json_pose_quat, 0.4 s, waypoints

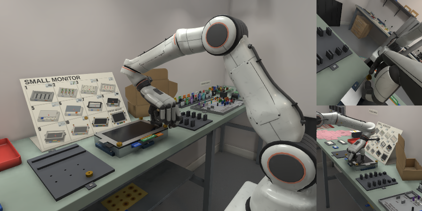R 515 -47 39, -5 -1 -100, -97 -25 5, 14, tips 24 41 154, 24 91 157, 9 61 105, -14 58 93, -30 56 83. Base. Camera 11 531 339, 66 -71 -25, -73 -68 -2
{"arm": {"position": [0.515, -0.047, 0.039], "rotation": [0.020, 0.790, -0.613, -0.013], "gripper": 0.014, "thumb": [0.024, 0.041, 0.154], "index": [0.024, 0.091, 0.157], "middle": [0.009, 0.061, 0.105], "ring": [-0.014, 0.058, 0.093], "little": [-0.030, 0.056, 0.083]}, "base": [0.000, 0.000, 0.000]}

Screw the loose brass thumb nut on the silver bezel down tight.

{"arm": {"position": [0.514, -0.048, 0.039], "rotation": [0.021, 0.935, -0.353, -0.008], "thumb": [0.024, 0.040, 0.155], "index": [0.024, 0.090, 0.157], "middle": [0.009, 0.062, 0.105], "little": [-0.030, 0.056, 0.084]}, "base": [0.000, 0.000, 0.001]}
